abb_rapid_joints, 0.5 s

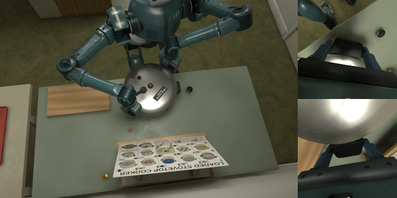R joints 97 62 -90 108 -85 95 -75, 432 -293 954, 0 0 -100, 85 52 0, 80. L joints 121 8 -105 119 -65 68 44, 272 -22 954, -1 1 -100, 85 53 -1, 80. Torso joints 336. Base. Camera 746 -326 1962, -31 13 -94, 36 93 1
T_ROB_R: MoveAbsJ [97.3,62.5,-89.6,108.3,-84.7,95.3,-75.2], vmax, fine, tool0;
T_ROB_R: g_MoveTo 80.1;
T_ROB_L: MoveAbsJ [121.3,8.2,-104.6,119.3,-65.0,68.2,43.7], vmax, fine, tool0;
T_ROB_L: g_MoveTo 79.8;
Set_torso [335.9];
Set_base [0.0,0.0,0.0];

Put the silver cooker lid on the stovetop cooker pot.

T_ROB_R: MoveAbsJ [97.4,66.3,-89.3,112.5,-84.1,95.7,-65.8], vmax, fine, tool0;
T_ROB_R: g_MoveTo 68.7;
T_ROB_L: MoveAbsJ [119.1,11.0,-104.6,117.3,-67.0,70.4,30.9], vmax, fine, tool0;
T_ROB_L: g_MoveTo 68.7;
Set_base [0.0,-0.2,0.0];
